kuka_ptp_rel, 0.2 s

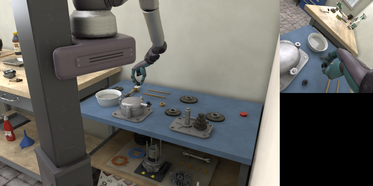R joints -23 81 1 65 -127 -48 47, 496 317 119, 1 0 -100, -42 91 0, 13, tips 14 34 123, 23 63 125, 5 61 125, -10 42 56, -22 42 51. Torso joints 950. Base. Camera -314 -638 572, 60 70 -38, 76 -65 -1

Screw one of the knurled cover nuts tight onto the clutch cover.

PTP_REL {A1 -0.71, A2 0.82, A3 -1.38, A4 -2.22, A5 -6.93, A6 -7.91, A7 -7.11}
GRIP(0.0)
